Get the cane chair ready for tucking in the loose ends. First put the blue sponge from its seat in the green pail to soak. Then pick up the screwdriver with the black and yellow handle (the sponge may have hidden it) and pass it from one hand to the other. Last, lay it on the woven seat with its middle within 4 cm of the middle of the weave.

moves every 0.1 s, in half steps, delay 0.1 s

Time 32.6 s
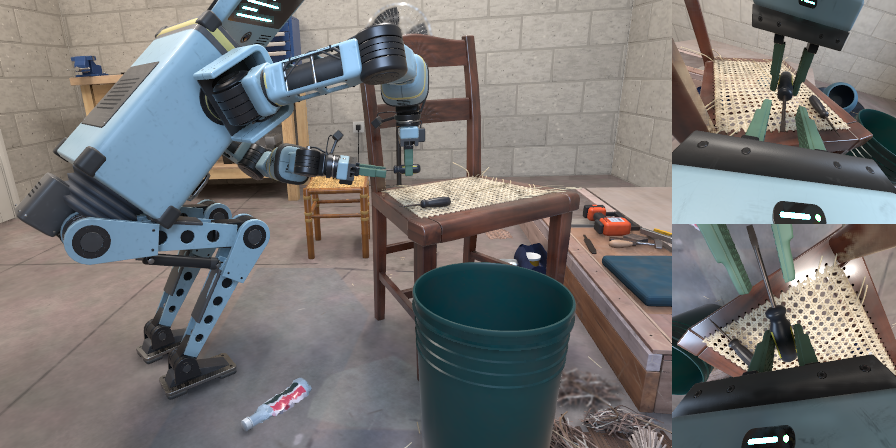C518 R547571565500600499508501600027e524495494 L531569566598517495495500400035e431567629

R530500497500506500500 L473500502
R553502496500514500500 L450502507
R574504494500526500500 L426500510e467526535
R575508494502540499500 L412500518e461528543
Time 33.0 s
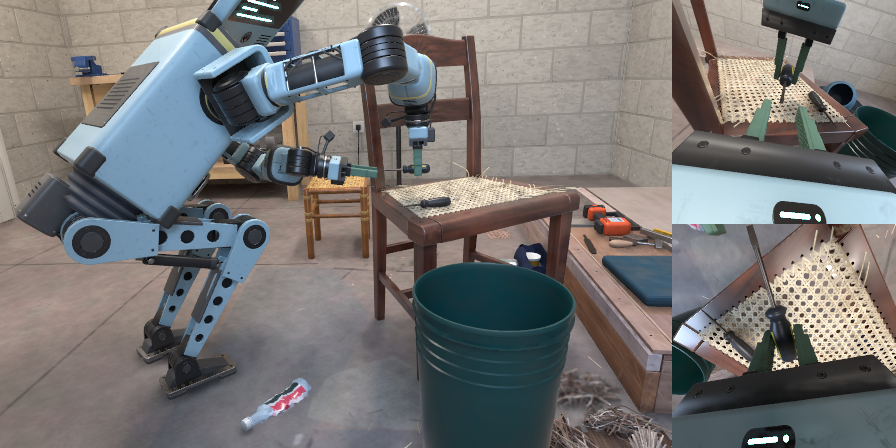C518 R558571564500600499519501598027e525495498 L521569567598517495495500400035e426571634

R563512495502550499500 L411500523e457528544
R551516497499556498500 L423500523e459522537
R548516498499558498500 L443500517e468516526
R548518498502558499500 L466500510e480510517
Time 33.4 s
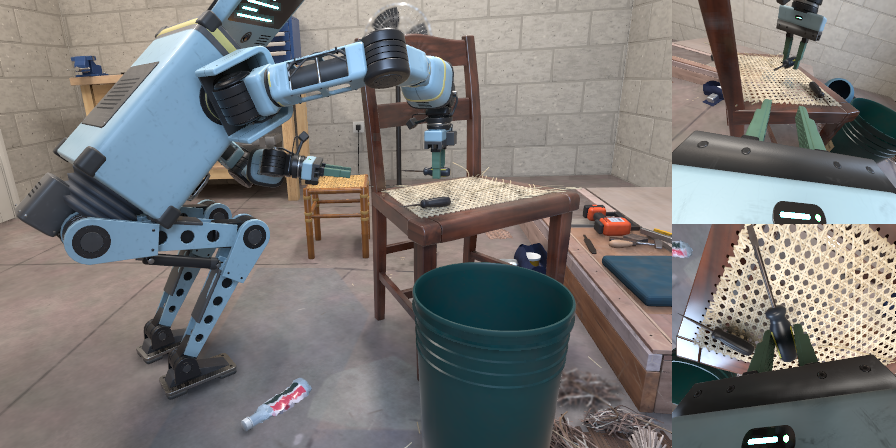C518 R570574563500600500556500583027e527497504 L504569571598517494494500400035e418575642

R548518498502556499500 L487500506
R548522498500554500500
R548528498500550500500
R545536497500538500500
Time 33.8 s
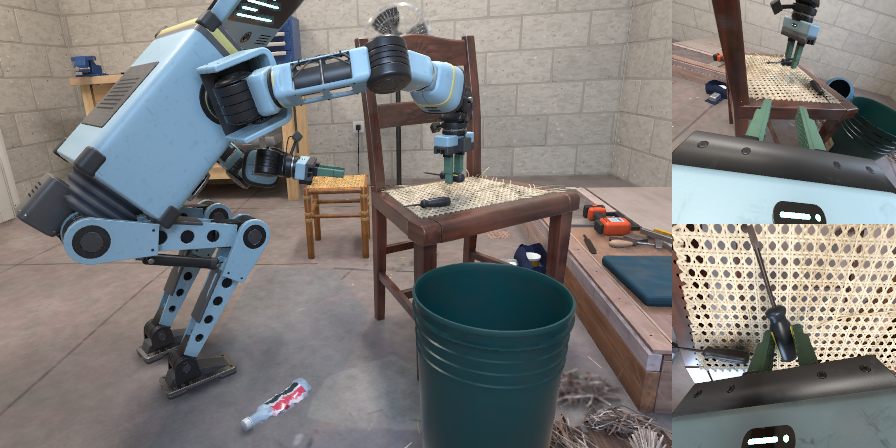C518 R581579563500600500585500553027e529501511 L502569572598517495495500400035e417576643

R533542498
R519540501
R508532500499500498500
R502518501
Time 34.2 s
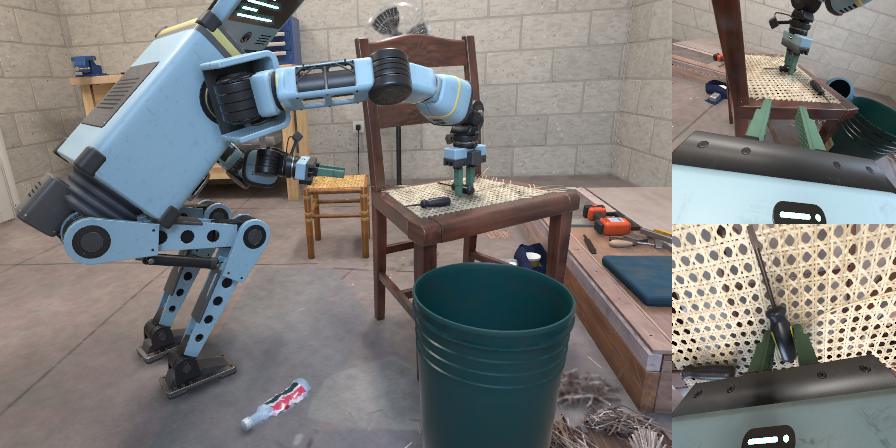C518 R585587563500600500588500547027e530506516 L503569572598517495495500400035e417576643

R500508500
R500508500500500500528
hold
hold
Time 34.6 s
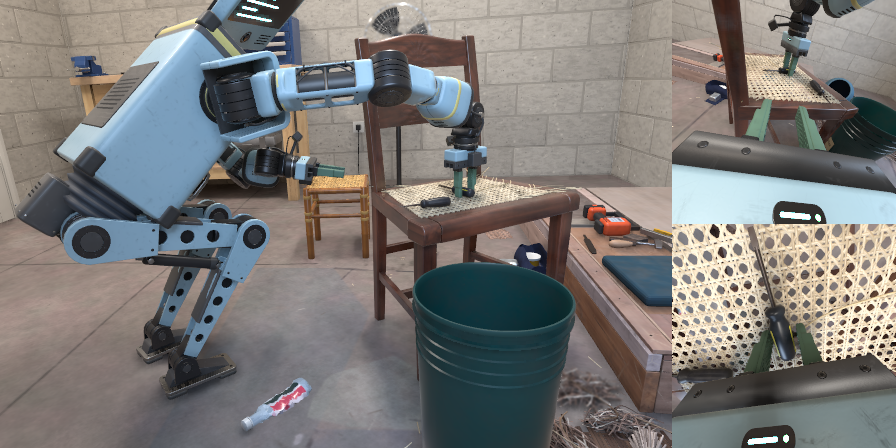C518 R586587563501600500589499547048e530506517 L503569572598517495495500400035e417576643

hold
hold
hold
R494498495
R494480495
